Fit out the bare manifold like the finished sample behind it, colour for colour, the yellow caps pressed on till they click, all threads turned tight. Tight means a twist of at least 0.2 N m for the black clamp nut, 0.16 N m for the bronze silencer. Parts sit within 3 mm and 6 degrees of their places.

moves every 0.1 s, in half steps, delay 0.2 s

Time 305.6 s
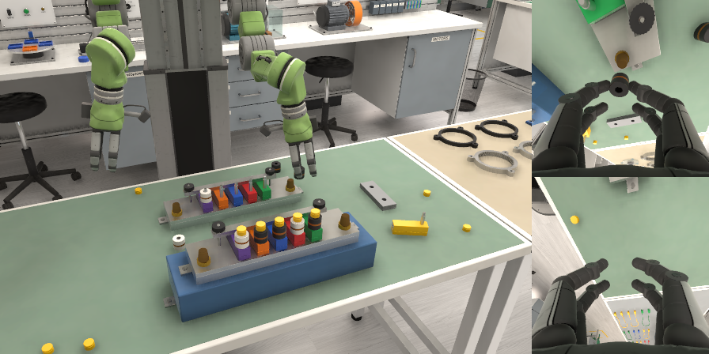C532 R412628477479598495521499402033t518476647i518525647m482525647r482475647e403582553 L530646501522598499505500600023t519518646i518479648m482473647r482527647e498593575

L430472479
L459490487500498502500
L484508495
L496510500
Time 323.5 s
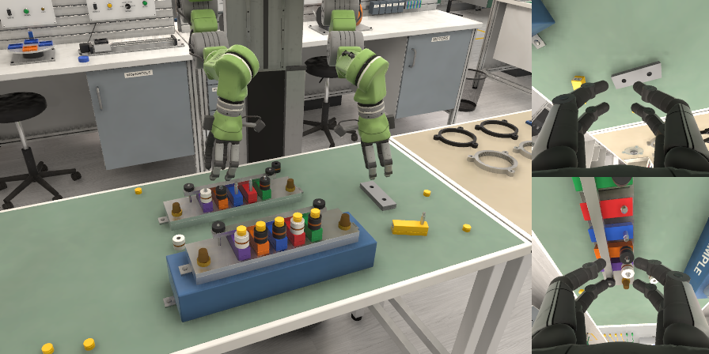C532 R476639486479598493530500405038t518473647i518527647m482527647r482473647e466588564 L573642493522598500502500600034t518525647i518475647m482476647r482525647e560589570

R555522590502544498500
R555522590502544498500
R555522590502544498500
R555522590500544500500
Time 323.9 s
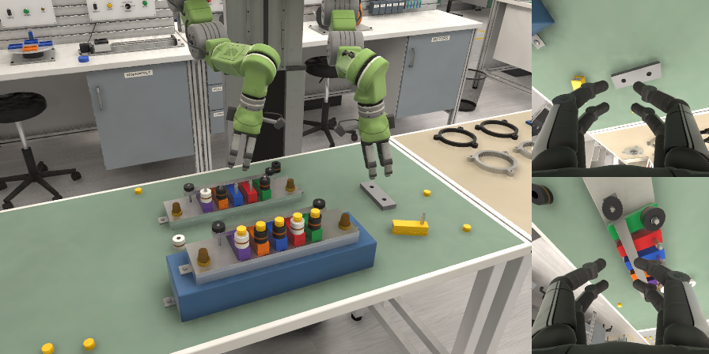C532 R489643507478598501495499400038t518473647i518527647m482527647r482473647e463584573 L573642493522598500502500600034t518525647i518475647m482476647r482525647e560589570

R555522590500544498500
R555522588502542498500
R548522577502538498500
R537522561502530498500
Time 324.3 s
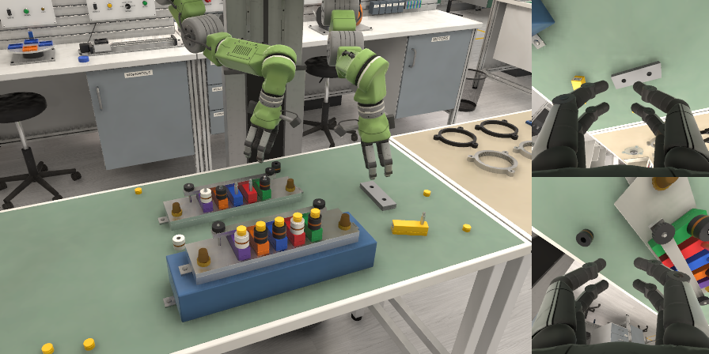C532 R501647526480598507463499407038t518473647i518527647m482527647r482473647e459581577 L573642493522598500502500600034t518525647i518475647m482476647r482525647e560589570

R521520537502518498500
R509518515
R502512504
hold
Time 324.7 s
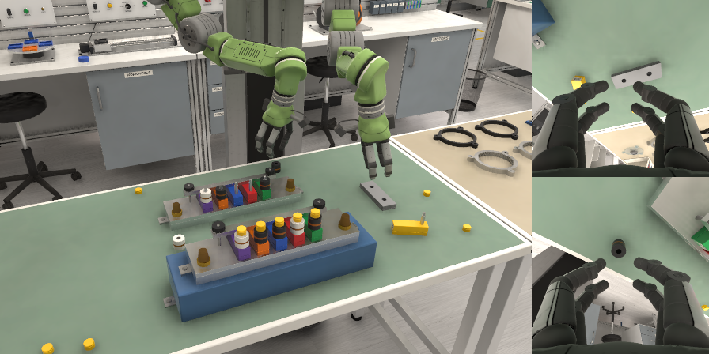C532 R509651539482598511445499417038t518473647i518527647m482527647r482473647e458581577 L573642493522598500502500600034t518525647i518475647m482476647r482525647e560589570

R498502502500500500500
hold
hold
hold
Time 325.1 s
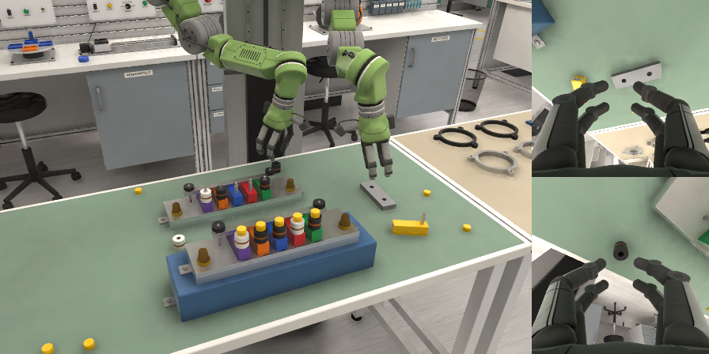C532 R509654539483598512443500418038t518473647i518527647m482527647r482473647e458581577 L573642493522598500502500600034t518525647i518475647m482476647r482525647e560589570

R498510502
R496522502
R496532502
R496536502
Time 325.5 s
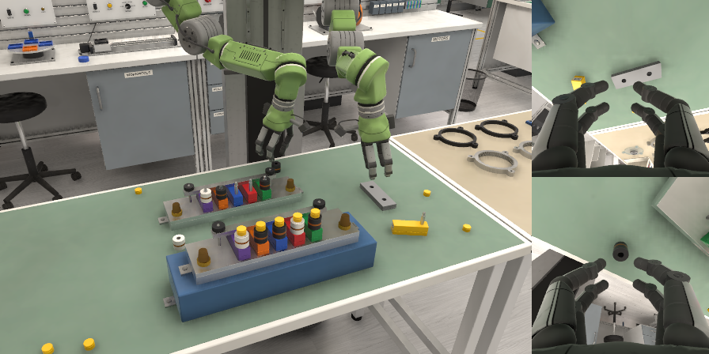C532 R509655539482598512444500417038t518473647i518527647m482527647r482473647e458582577 L573642493522598500502500600034t518525647i518475647m482476647r482525647e560589570

R498530502
R498518502
R500510502
hold
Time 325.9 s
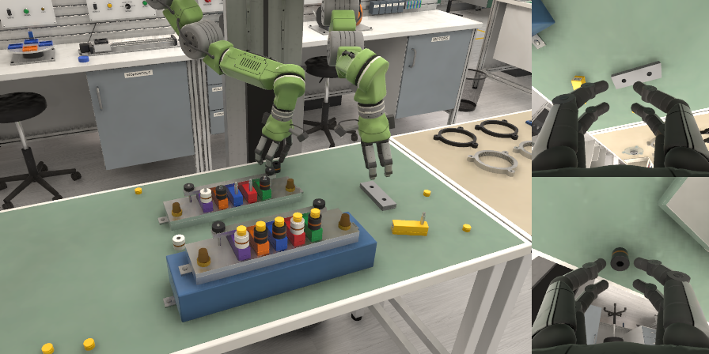C532 R508662539482598512443500418038t518473647i518527647m482527647r482473647e459585576 L573642493522598500502500600034t518525647i518475647m482476647r482525647e560589570

R500500502e492532507
hold
hold
hold
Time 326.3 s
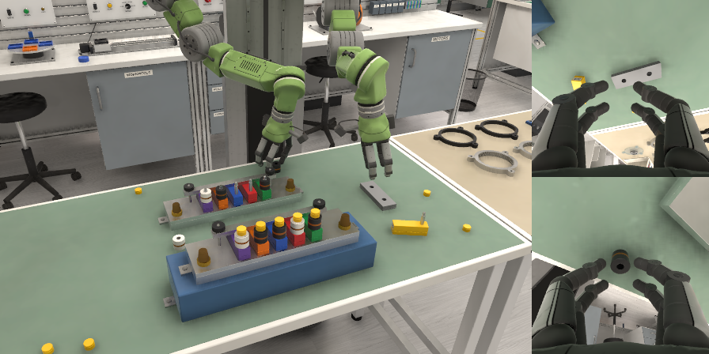C532 R509663539483598512443500418038t518473647i518527647m482527647r482473647e458587577 L573642493522598500502500600034t518525647i518475647m482476647r482525647e560589570

Rt500507500i500497501
hold
Rt500507500
Rt500503500i500496500
Ri500495500
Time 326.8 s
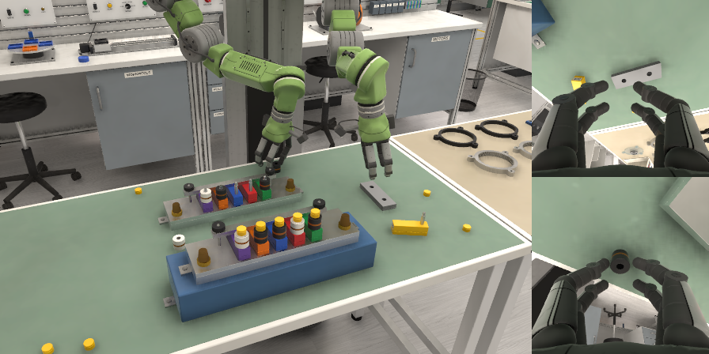C532 R509663539483598512443500418030t518479647i518525647m482527647r482473647e458587577 L573642493522598500502500600034t518525647i518475647m482476647r482525647e560589570

Ri500495500
Ri500495500
Ri500494499
Rt500501499
hold
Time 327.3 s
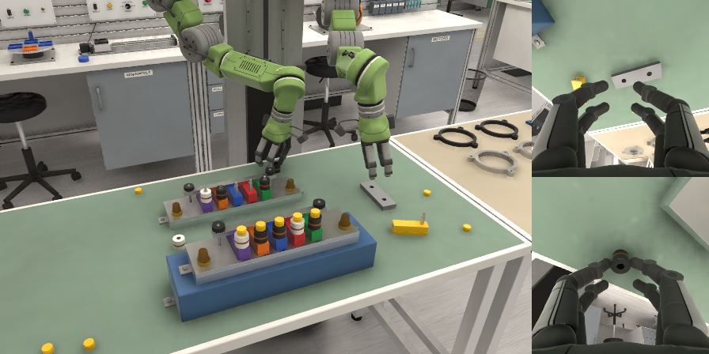C532 R509663539483598512443500418025t518480647i518521648m482527647r482473647e458587577 L573642493522598500502500600034t518525647i518475647m482476647r482525647e560589570

Rt500503498
Rt501504498
R498496502t501505499
R498484502
R498468498500498500500
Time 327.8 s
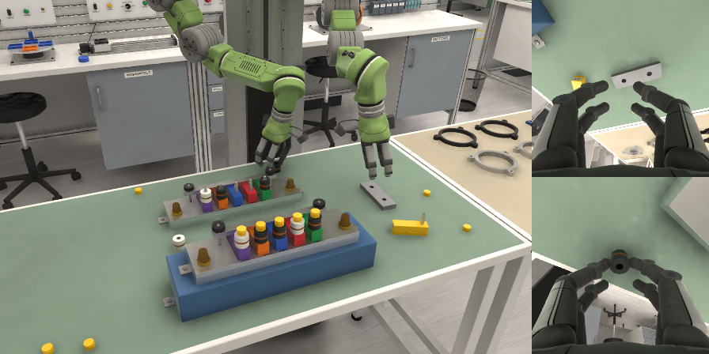C532 R509663539483598512443500418024t518479646i518519648m482527647r482473647e458587577 L573642493522598500502500600034t518525647i518475647m482476647r482525647e560589570

R488452479500488500500
R477444456500476500500
R465450432500464500500
R458462415500456500500
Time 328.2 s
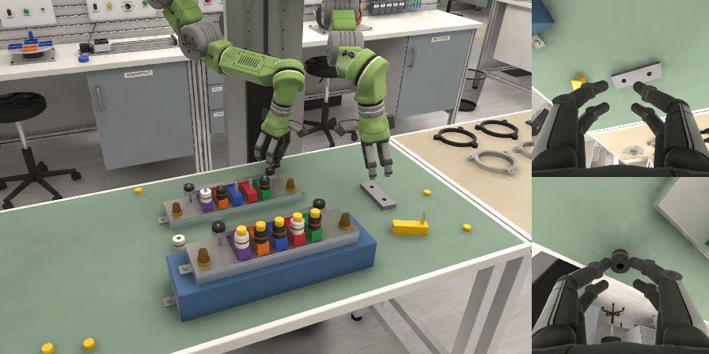C532 R507657537482598511447500415023t519481646i518520648m482527647r482473647e458585577 L573642493522598500502500600034t518525647i518475647m482476647r482525647e560589570

R455466407500452500500
R453466405498450502500
R455468407498450502500
R455468409498452500500
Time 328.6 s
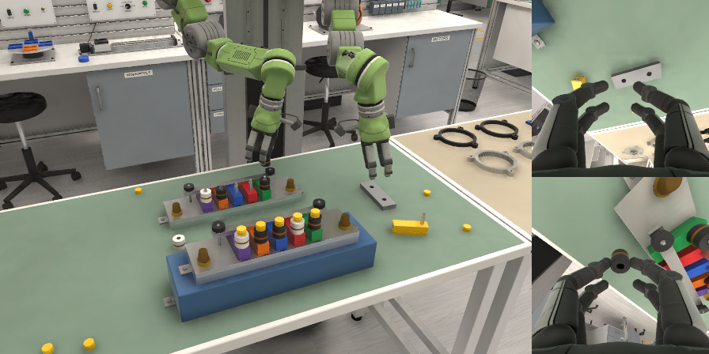C532 R499647520481598506475501403023t519481646i518520648m482527647r482473647e461585575 L573642493522598500502500600034t518525647i518475647m482476647r482525647e560589570

R455468409498452500500
R457468409498452502500
R464472420498456502500
R471480436498466500500
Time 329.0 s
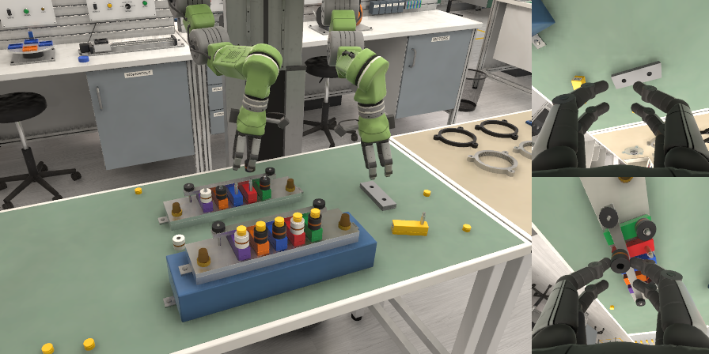C532 R489641499480598499511501401023t519481646i518520648m482527647r482473647e466587568 L573642493522598499502500600034t518525647i518475647m482476647r482525647e560589570

R483498463498480500500
R493510486498492500500
R500510500
R500504502498500500500
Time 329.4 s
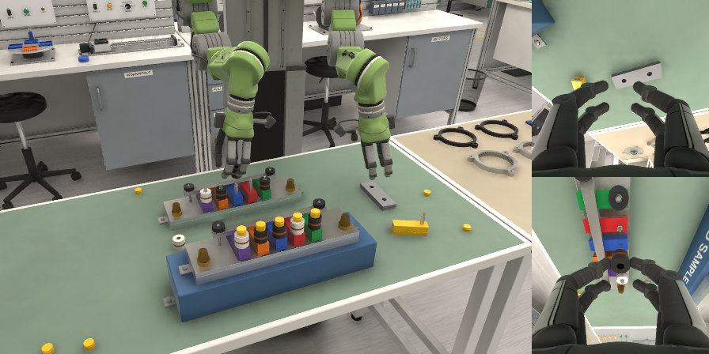C532 R482637485481598494536501407023t519481646i518520648m482527647r482473647e468589560 L573642493522598500502500600034t518525647i518475647m482476647r482525647e560589570

hold
R500500502
hold
hold
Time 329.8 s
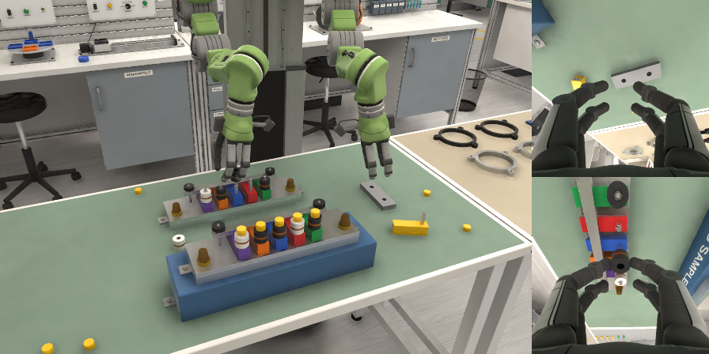C532 R482639485481598493537500407023t519481646i518520648m482527647r482473647e468590561 L573642493522598499502500600034t518525647i518475647m482476647r482525647e560589570

hold
R500500502498500502500
R500502502496500504500
R500506502498500504500
R500506504
